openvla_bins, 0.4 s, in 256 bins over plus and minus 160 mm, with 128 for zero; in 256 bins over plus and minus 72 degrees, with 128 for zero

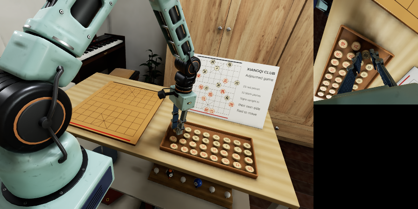R 87 97 743, -6 83 55, -43 -52 74, 29. Base. Camera 1306, 6 -83 -55

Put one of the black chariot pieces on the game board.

85 90 132 128 128 128 0 128 128 128
